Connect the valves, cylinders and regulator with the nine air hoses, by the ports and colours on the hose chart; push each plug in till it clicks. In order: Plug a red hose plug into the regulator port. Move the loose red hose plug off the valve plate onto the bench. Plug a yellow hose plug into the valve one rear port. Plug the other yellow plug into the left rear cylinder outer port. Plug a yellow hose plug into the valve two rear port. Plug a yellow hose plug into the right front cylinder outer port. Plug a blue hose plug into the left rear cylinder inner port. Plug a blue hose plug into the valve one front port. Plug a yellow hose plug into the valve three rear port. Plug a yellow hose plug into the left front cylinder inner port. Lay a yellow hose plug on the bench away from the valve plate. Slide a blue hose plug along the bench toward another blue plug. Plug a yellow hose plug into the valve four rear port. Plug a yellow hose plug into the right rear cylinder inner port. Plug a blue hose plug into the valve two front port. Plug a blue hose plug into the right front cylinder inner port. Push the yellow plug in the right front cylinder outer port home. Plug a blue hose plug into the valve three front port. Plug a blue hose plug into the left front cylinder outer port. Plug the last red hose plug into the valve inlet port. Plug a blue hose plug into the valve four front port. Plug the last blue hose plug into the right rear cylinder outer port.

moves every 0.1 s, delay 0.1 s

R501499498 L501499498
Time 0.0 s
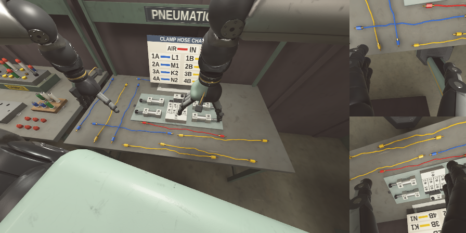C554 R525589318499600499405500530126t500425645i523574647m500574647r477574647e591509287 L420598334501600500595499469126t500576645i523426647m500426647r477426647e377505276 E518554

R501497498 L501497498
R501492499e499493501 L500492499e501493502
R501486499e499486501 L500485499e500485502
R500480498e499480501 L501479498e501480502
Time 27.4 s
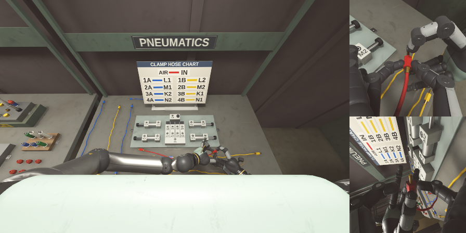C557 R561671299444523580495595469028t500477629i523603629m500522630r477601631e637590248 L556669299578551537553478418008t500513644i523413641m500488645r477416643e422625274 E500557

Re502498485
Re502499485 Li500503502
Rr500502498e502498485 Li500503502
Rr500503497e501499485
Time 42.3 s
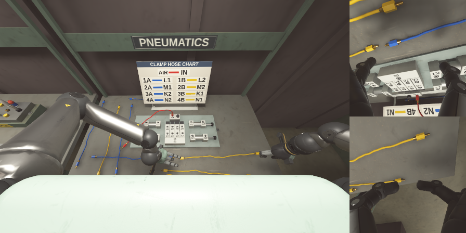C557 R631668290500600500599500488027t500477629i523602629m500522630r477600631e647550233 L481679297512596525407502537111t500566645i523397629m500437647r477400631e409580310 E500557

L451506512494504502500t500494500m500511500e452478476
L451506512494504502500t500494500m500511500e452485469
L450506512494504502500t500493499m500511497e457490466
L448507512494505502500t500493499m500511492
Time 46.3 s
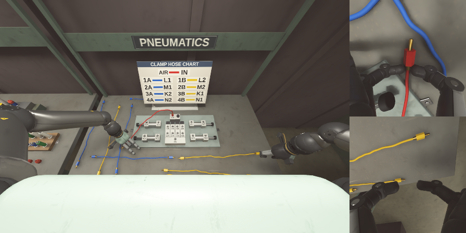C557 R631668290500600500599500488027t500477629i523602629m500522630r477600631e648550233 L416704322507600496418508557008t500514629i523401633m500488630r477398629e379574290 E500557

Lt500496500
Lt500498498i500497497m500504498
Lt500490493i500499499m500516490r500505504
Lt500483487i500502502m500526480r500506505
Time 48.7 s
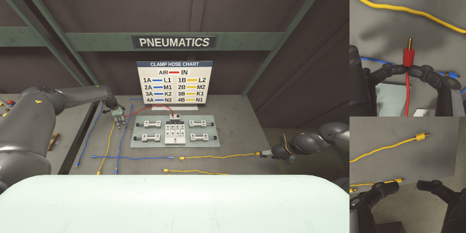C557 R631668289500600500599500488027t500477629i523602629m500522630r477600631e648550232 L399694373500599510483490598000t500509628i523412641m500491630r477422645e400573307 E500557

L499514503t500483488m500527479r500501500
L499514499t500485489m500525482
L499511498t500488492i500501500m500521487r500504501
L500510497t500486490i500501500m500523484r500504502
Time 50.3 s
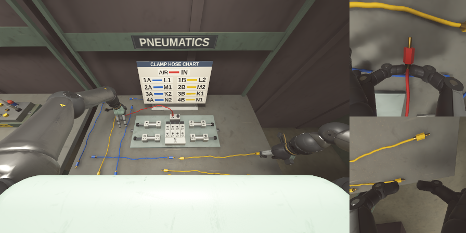C557 R631667289500600500599500488027t500477629i523602629m500522630r477600631e648550232 L399699377499599512490488599007t500513629i523403634m500488630r477405636e408579309 E500557

L499482497t500503500m500497501r500495495
L499480493r500496496
L499478487i500499499
L499473476r500498498
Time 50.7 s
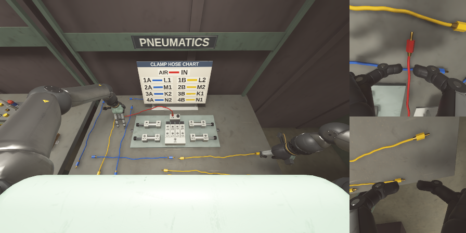C557 R631668289500600500599500488027t500477629i523602629m500522630r477600631e648550232 L399691376498599513490487599016t500518629i523398630m500484631r477400632e401573308 E500557

L498469466
L499467462
L500473467
L500486482
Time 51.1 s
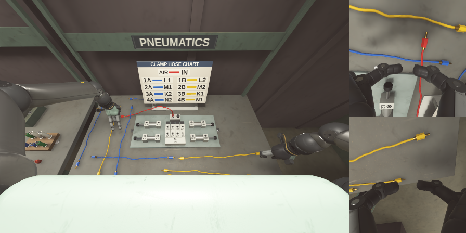C557 R632667289500600500599500488027t500477629i523602629m500522630r477600631e648550233 L399677361498599514489486598016t500518629i523398629m500484631r477401632e382558297 E500557

L500497495r500497498
hold
Lr500496497
hold
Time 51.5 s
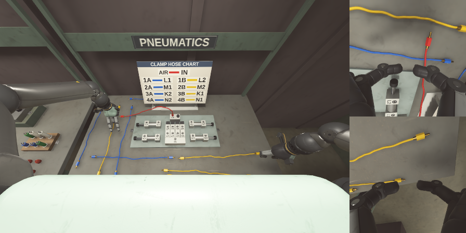C557 R631668289500600500599500488027t500477629i523602629m500522630r477600631e648550233 L399676360498599513489487599016t500518629i523398629m500484631r477399631e381557296 E500557

hold
L499498497
hold
hold
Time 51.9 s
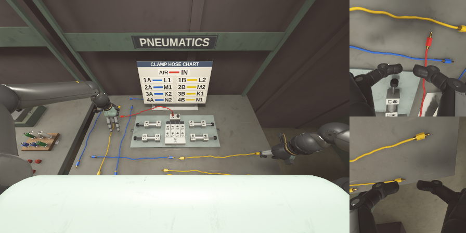C557 R631667289500600500599500488027t500477629i523602629m500522630r477600631e648550233 L399676360499599513489487599016t500518629i523398629m500484631r477399630e381557296 E500557

hold
L499500499
hold
Rt500496505m500504505
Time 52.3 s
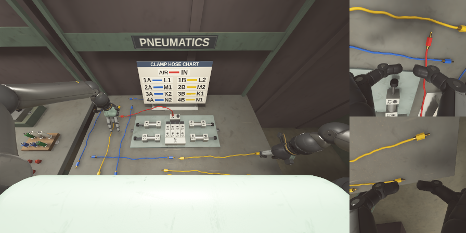C557 R631668289500600500599500488027t500477629i523602629m500522630r477600631e648550233 L399676360499599513489487599016t500518629i523398629m500484631r477399630e381557296 E500557

Rt500483514m500518514
Rt500463518m500537517
Rt500458512m500540511
Rt500467504m500533503
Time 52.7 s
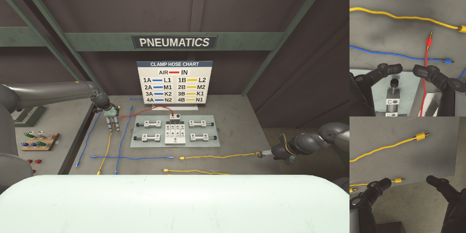C557 R631668289500600500599500488077t500454646i523602629m500548647r477600631e648550233 L399676360499599513489487599016t500518629i523398629m500484631r477399630e381557296 E500557

Rt500478498m500518499
hold
hold
R481497499500513502500t500499499r500502498 L507502479499501500500
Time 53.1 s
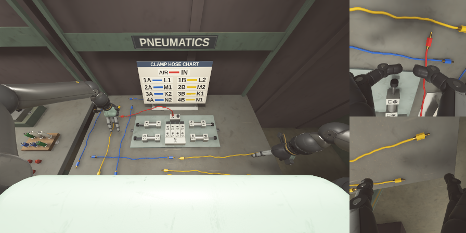C557 R631668289500600500599500488126t500425646i523602629m500573647r477600631e648550233 L399676360499599513489487599016t500518629i523398629m500484631r477399630e381557296 E500557

R463495498500526505500t500504500m500496500 L514505458497502500500
R456494498500531506500t500507500m500492500 L515506449497502500500
R456494498499531506500t500509499m500490499r500503497 L515505450497501499500e484510479
R456495498498530507500t500510499m500490499 L516506451497501499500
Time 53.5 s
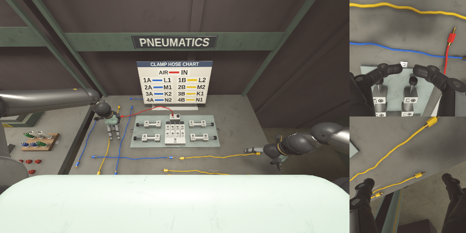C557 R617666289494600501588506453119t500430646i523602629m500567647r477599632e648550234 L405678343499600509492491599016t500518629i523398629m500484631r477399631e376557290 E500557

R456495499498531507500t500509499m500490499 L516507450497502500500
R458495499497531507500t500507500m500490500 L516506452497502500500
R457495499496531507500t500507500m500490500 L516505451497502500500
R457496498495531507500t500506500m500489500 L517505452497501500500
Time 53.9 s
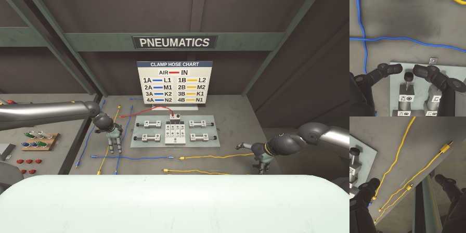C557 R597664289484599502556511418096t500440645i523602629m500555646r477599632e648552238 L412681322499600505494495600016t500518629i523398629m500484631r477399631e370561282 E500557

R457495498495530507500t500507500m500488500 L516506452497501499500
R457495499495530507500t500508500m500488500 L516506451497502499500
R456495499494531508500t500508500m500488500 L517506450497502499500
R456495498493530508500t500509500m500489500 L517506450497502500500
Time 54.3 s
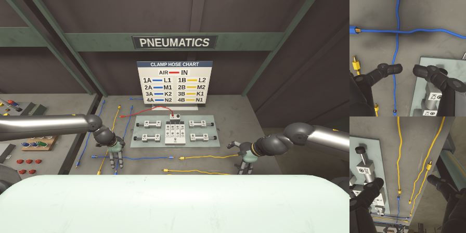C557 R578662289476597504513507401075t500448645i523602629m500541646r477599632e648555245 L420684301500600501496499600016t500518629i523398629m500484631r477399631e368564277 E500557

R456495498492530508500t500509500m500488500 L516506451497501500500
R457495499491530508500t500509500m500488500e494508529 L517506451497501499500
R456495499491530508500t500509500m500495500 L517506451497502499500
R457495499491529508500t500509500m500495500 L516505452497502500500e501519493
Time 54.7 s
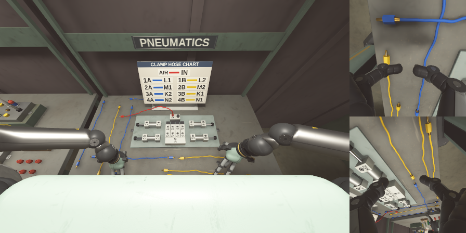C557 R559660288467594505468494406052t500457645i523602629m500527647r477599632e645559256 L427687280500600496498504600016t500518629i523398629m500484631r477399631e368568275 E500557

R457495497489528508500t500510499m500497500 L515505454497501500500e501521491
R457495498489528509500t500511499m500497500 L510503471498501499500e501513494
R457495499489528509500t500512500 L504501491
R457495499488528508500t500508498i500498502m500487496r500502498 L500500499
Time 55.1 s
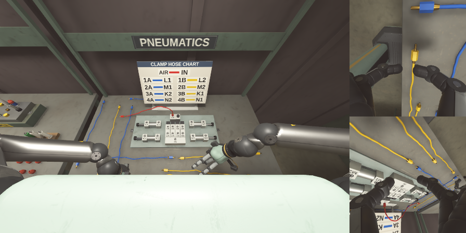C557 R540658288458591506434474430038t500468645i523602629m500524647r477599632e641564270 L433688265500600493500507600016t500518629i523398629m500484631r477399631e368575272 E500557

R457495499487528508500t500500501i500501500m500499500r500504497
R456495499486528509500t500501500
R457495498486527509500t500502501
R457495498485526509500t500503500m500503501e475517527
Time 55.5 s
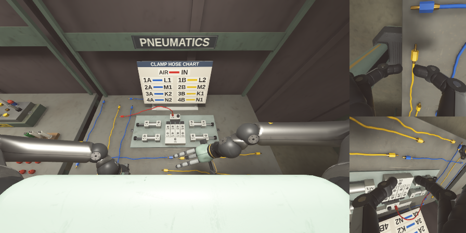C557 R521656287451587508416455470031t500472645i523603629m500521646r477602630e632572282 L433688265500600493500507600016t500518629i523398629m500484631r477399631e368575272 E500557

R458495498485526509500e473518524
R458495498484526509500e472519521
R458495498484526510500e471520518
R457495499483525510500e470521516
